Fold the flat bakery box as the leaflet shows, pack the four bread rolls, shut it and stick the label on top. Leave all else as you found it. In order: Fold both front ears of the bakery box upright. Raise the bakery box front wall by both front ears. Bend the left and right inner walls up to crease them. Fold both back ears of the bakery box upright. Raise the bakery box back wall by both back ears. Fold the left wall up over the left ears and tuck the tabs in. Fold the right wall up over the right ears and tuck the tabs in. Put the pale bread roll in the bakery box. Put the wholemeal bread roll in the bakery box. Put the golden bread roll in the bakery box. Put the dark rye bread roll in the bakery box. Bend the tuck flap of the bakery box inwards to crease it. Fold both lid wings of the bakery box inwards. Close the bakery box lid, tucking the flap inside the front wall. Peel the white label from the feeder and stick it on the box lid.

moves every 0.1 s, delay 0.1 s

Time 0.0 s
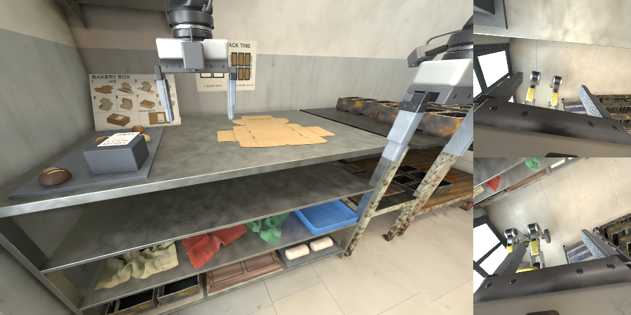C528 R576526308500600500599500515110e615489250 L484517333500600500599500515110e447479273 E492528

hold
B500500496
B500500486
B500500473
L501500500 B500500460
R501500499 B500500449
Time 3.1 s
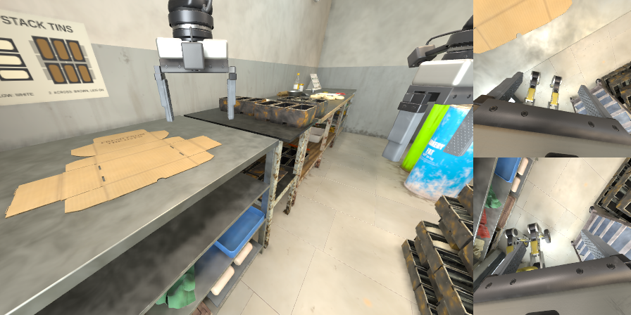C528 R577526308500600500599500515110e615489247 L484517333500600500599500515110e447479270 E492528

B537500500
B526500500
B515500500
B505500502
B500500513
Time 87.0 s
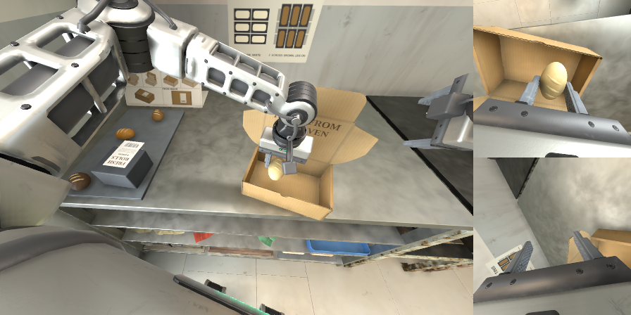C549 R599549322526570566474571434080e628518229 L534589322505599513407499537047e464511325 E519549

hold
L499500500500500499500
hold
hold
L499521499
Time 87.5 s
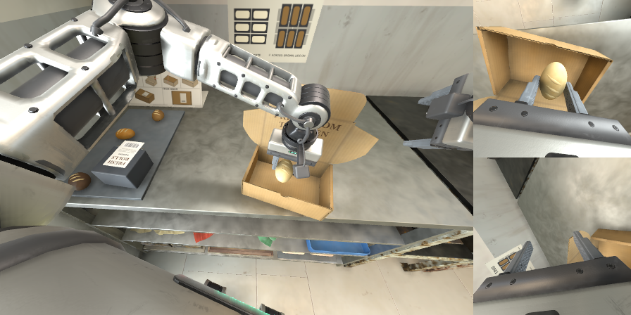C549 R599549322526570566474571434080e628518229 L536589321505599513407500537048e466511324 E519549

L499542497
L499551495
L499547494
L499535496
L499521498500500500520
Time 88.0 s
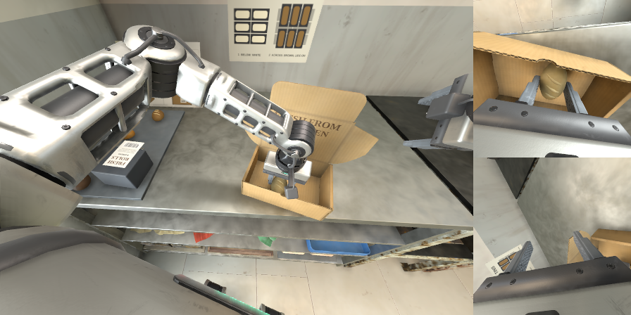C549 R599550322526571566474571434080e628518228 L536609319505599513407500537048e469523325 E519549

L499510499
hold
hold
L500495501
L501477503
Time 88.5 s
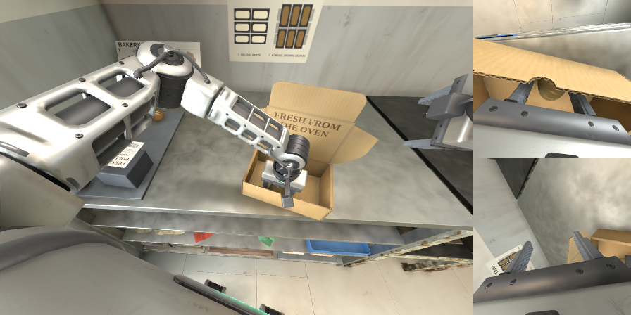C549 R599549322526570566474571434080e628518228 L535614318505599513407500537068e470526325 E519549

L501457505500499500500e492473501
L496449508501498500500e488466500
L489452513503497500503
L475466520506494500500
L462480527508491500500
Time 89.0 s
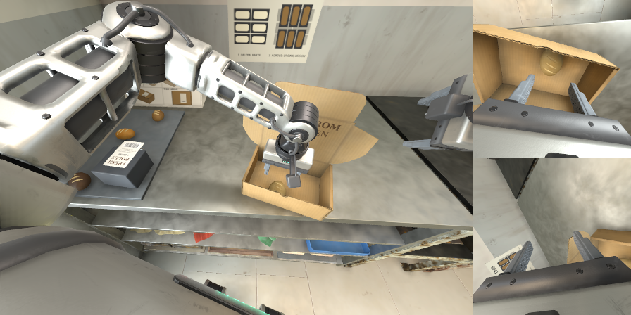C549 R599550322526571566474571434080e628518229 L533594322505599515406499534071e465513325 E519549

L455492530509489500500
L454498531510489500500
L454500530511489500500
L453500530510489500503e465493495
L453499530510489500500e466495494
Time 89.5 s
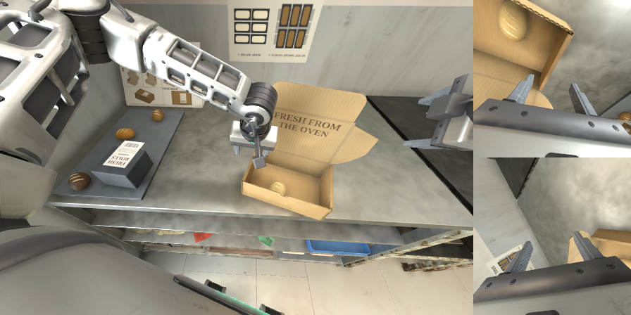C549 R599549322526570566474571434080e628518228 L513589336502595531402496517071e444507325 E519549

L453499530510489500500e466500493
L453500531510490501500e463510493
L454500531509491501500e461515491
L455501532507492500500e462518489
L456501533506494500503e464517487
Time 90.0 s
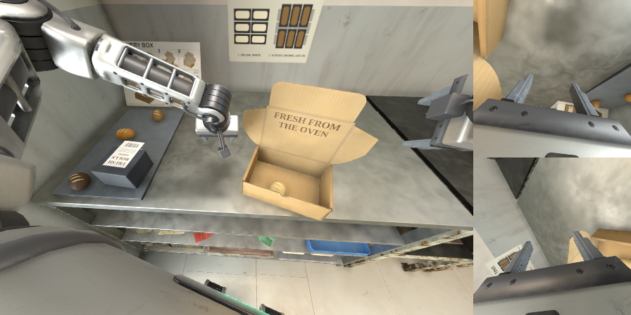C549 R599550322526570566474571434080e628518228 L485588355493587549400495495074e424510321 E519549

L457502533505495500500
L457503534504496500500
L458503534503496500500e477513487
L458503534503496500500
L457503534503497500500
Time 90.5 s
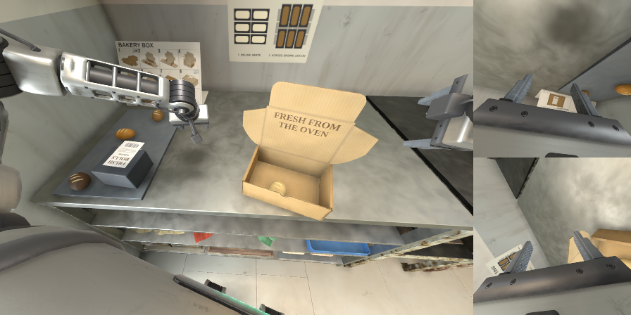C549 R599550322526570566474571434080e628518228 L461590373489583555401496485077e407517314 E519549

L458502534504497500503
L458502533504497500500
L458502534504497500500
L458502534503496500500e499502499
L458503534503496500500e503503503
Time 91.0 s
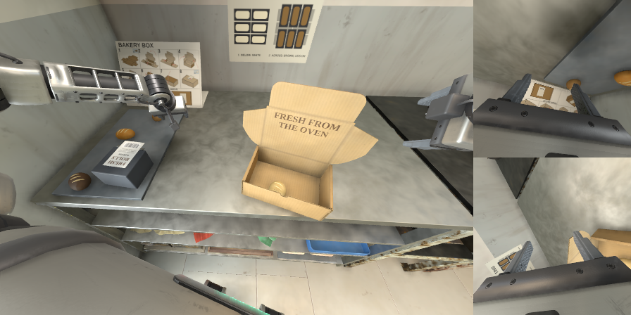C549 R599550322526570566474571434080e628518228 L438591392485579559402498479080e401522309 E519549

L459502534504497500500e505505505
L458503533504497500500e507505506
L458502533503496500500
L461502531503496500500
L476502520
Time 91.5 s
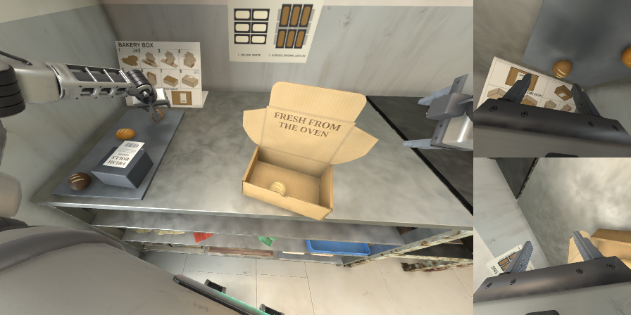C549 R599549322526570566475571434080e628518228 L417593409482576562404499473080e405524313 E519549

hold
L501499501501500500500
hold
hold
L496514506500503500500
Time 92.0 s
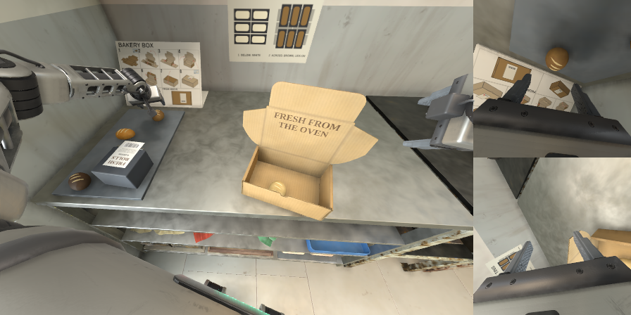C549 R599550322526570566474571434080e628518229 L409593416480574564405500470080e407526314 E519549

L493527512500506500500
L493534514500505500500
L495532514
L497525510500501500500
L498518506
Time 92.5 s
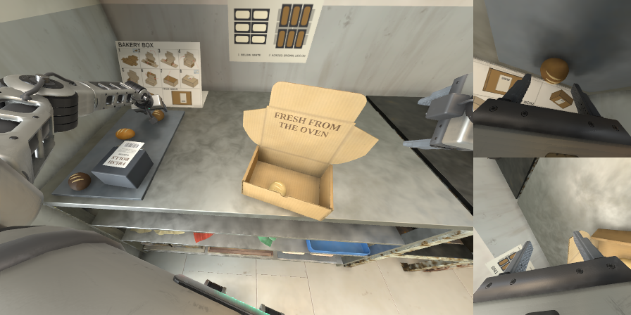C549 R599550322526570566475571434080e628518228 L406604421484574565403500476080e417537319 E519549

L498509503500500501500
L500503501
hold
L500500500500500500467
hold
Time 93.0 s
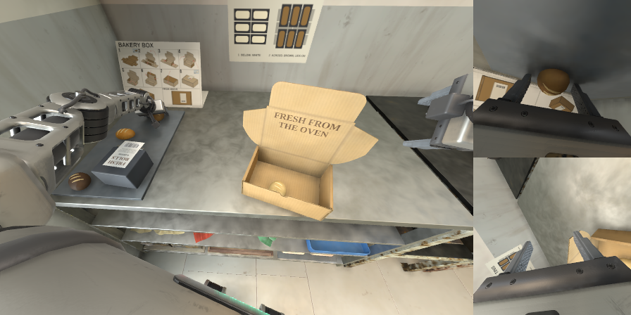C549 R599550322526570566474571434080e628518228 L405611423484574565403500476080e423544320 E519549

L500500500
hold
L501497500
L502487496
L502477491
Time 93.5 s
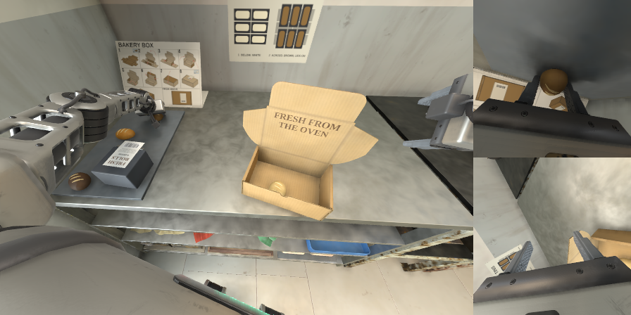C549 R599550322526570566474571434080e628518228 L406610423484574565403500476048e423544320 E519549

L503473488
L511475483499502500500
L524479475499504500500
L535485469499505500500
L541491468498506499500
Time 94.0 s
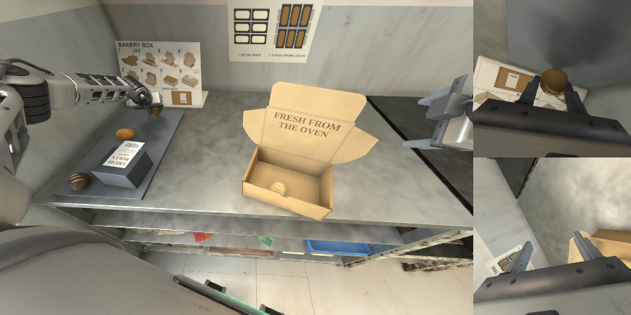C549 R599550322526570566474571434080e628518228 L411598415485575565402499479048e407528314 E519549

L543495468498506499500
L544497468498507500500
L544497468498507500500
L543497468498507500500
L543497468498507500500
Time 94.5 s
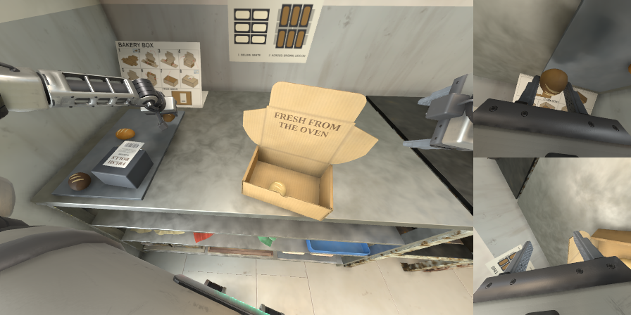C549 R599550322526570566474571434080e628518229 L433594397493576564400499490048e399524308 E519549

L543498468497507500500
L543497468497506500500
L543497467498506500500e508496507
L543497467498507500500e509495508
L543497468498507500500e512496510
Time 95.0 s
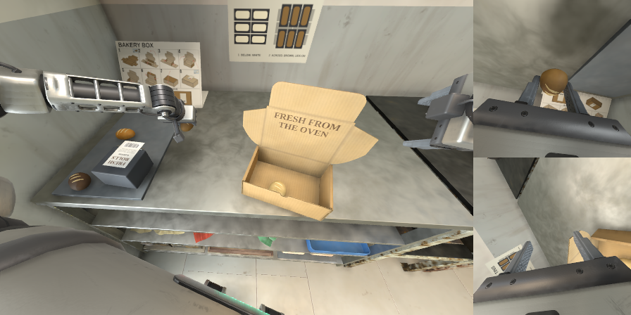C549 R599550322526570566474571434080e628518228 L457592379500579562400498503048e400523309 E519549

Re500497500 L542497468498507500500e516497511
L542497468498507500500e519496514
L542497468498506500500
L542498468498506500500
L544497469498507500500
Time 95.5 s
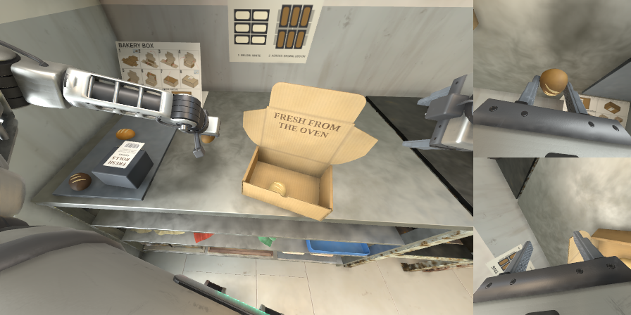C549 R599550322526570566475571434080e628517228 L480591361508581559401498515048e409521316 E519549

L545497471498506500500e536496518
L546498473498506500500e540496517
L547498476498506500500e542498515
L548498478498506500500e545500512
L549498479499505500500e547500510
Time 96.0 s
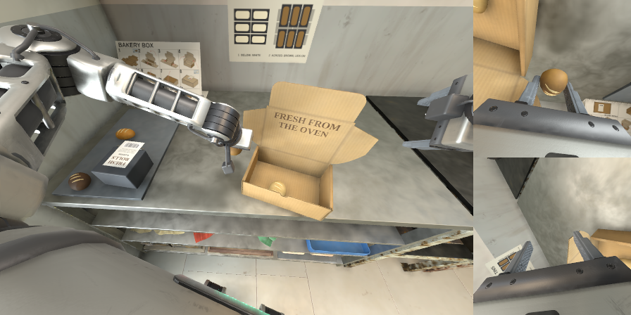C549 R599550322526571566474571434080e628517228 L504589346514583554404499527048e429520325 E519549

L549499479499505500500e546502507
L549499479498506499500e546502503
L538499484
L518499493500502500500
L503500499500501500500
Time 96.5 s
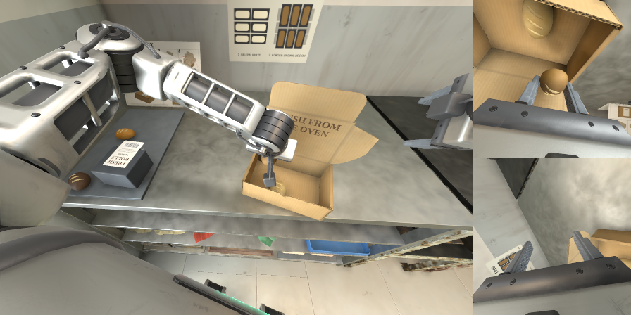C549 R599549322526570566474571434080e628517228 L529588335519584551407500535048e453521327 E519549

L499500500
hold
L501511503
L502531507
L503545510
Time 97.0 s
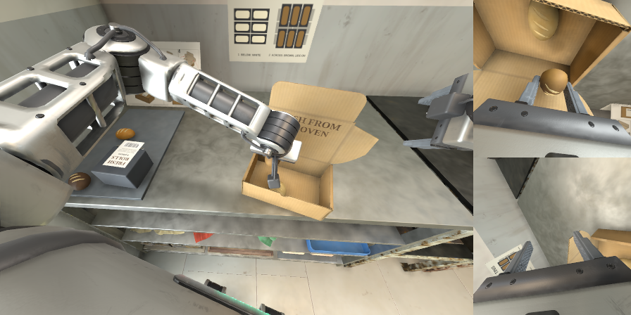C549 R599549322526570566474571434080e628517228 L531589335520584551407500536048e454522327 E519549

L503549510e507526499
L503541508
L502527505
L501514503500500500520
L500506501
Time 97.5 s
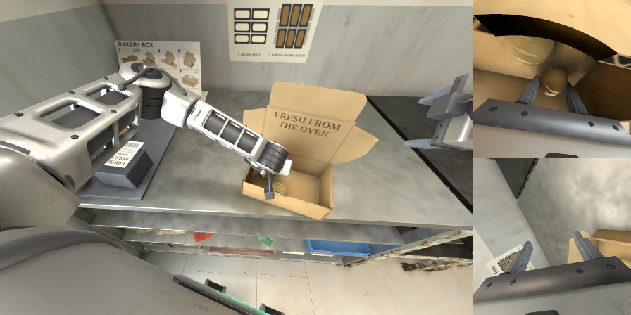C549 R599549322526571566474571434080e628517228 L532612340519584551407500536048e458534327 E519549

hold
hold
L499488498
L498467494
L494453491e489471503
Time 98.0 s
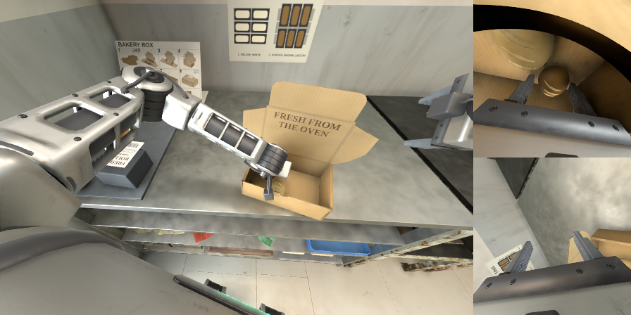C549 R599549322526570566474571434080e628517228 L532611339519584551407500536068e458534327 E519549

Re500499500 L487450492e483467502
L476460499500498500504e472473501
L462475507499497500500e461482498
L453488513499496500500e453490495
L450497515499496500500e452496491
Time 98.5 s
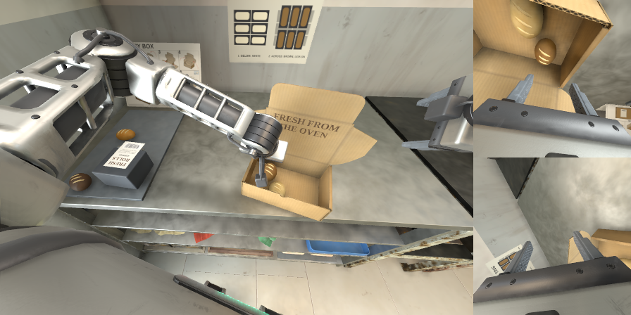C549 R599550322526570566474571434080e628518228 L524592337519584551406500535072e445522327 E519549

L450500517500495500505e451499488
L449502517500495501500e451501485
L449501517499496501500e452500481
L450502517499496500500e456500478
L450502517500495500505e457502475
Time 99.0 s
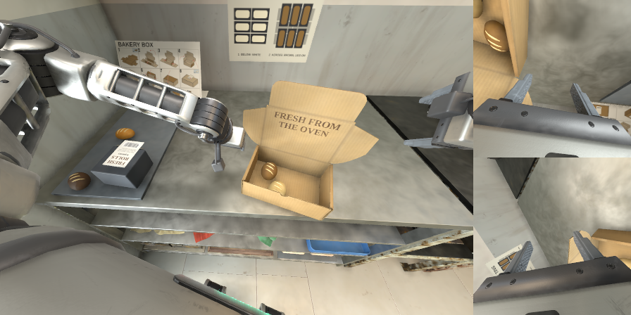C549 R599549322526570566475571434080e628517228 L497589346514584552404500527077e418519320 E519549

L450502516500495501500e460504473
L449502517499496501500e464504471
L449501517499496500500e467505469
L450501517500495500505e471505470
L450502517500495500500
